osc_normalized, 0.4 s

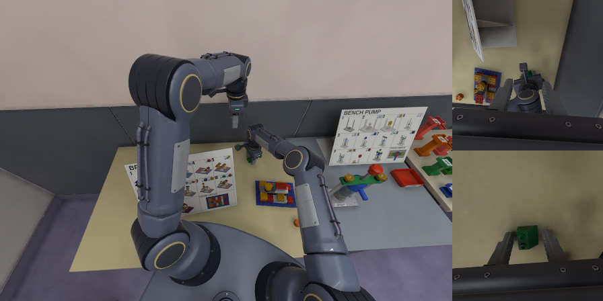R 594 88 16, 0 0 -100, 70 71 0, 46. L 539 178 331, 0 0 -100, 91 41 0, 46. Base. Camera 43 27 827, 55 21 -81, 35 -94 0

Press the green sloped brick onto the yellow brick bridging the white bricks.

[0.001, 0.000, -0.013, 0.000, 0.000, 0.000, 0.61, 0.000, 0.000, 0.000, 0.000, 0.000, 0.000, 0.16, 0.000, 0.000, 0.000]
